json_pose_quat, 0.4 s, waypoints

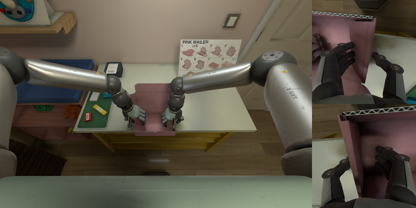R 470 -97 21, 0 -1 -100, -2 100 -1, 55, tips 0 -37 145, 23 36 146, 0 36 146, -23 36 147. L 465 107 47, 1 -21 -98, -1 98 -21, 42, tips 0 29 144, 23 -31 146, 0 -30 146, -23 -30 146. Base. Head 0 55. Camera 122 -1 710, 57 0 -82, 0 -100 0
{"right": {"position": [0.470, -0.097, 0.021], "rotation": [0.002, -0.009, 1.000, -0.003], "gripper": 0.055, "thumb": [0.000, -0.037, 0.145], "index": [0.023, 0.036, 0.146], "middle": [0.000, 0.036, 0.146], "ring": [-0.023, 0.036, 0.147]}, "left": {"position": [0.465, 0.107, 0.047], "rotation": [0.003, -0.005, 0.994, -0.106], "gripper": 0.042, "thumb": [0.000, 0.029, 0.144], "index": [0.023, -0.031, 0.146], "middle": [0.000, -0.030, 0.146], "ring": [-0.023, -0.030, 0.146]}, "base": [0.000, 0.000, 0.000], "head": [-0.002, 0.960]}

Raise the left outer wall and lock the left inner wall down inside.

{"right": {"position": [0.468, -0.098, 0.005], "rotation": [0.005, -0.006, 1.000, -0.017], "gripper": 0.061, "index": [0.023, 0.045, 0.148], "middle": [0.000, 0.043, 0.148], "ring": [-0.023, 0.038, 0.148]}, "left": {"position": [0.462, 0.110, 0.023], "rotation": [0.001, -0.005, 0.999, -0.037], "gripper": 0.033, "thumb": [0.000, 0.025, 0.144], "index": [0.023, -0.026, 0.146], "middle": [0.000, -0.026, 0.146], "ring": [-0.023, -0.026, 0.146]}, "head": [-0.003, 0.960]}
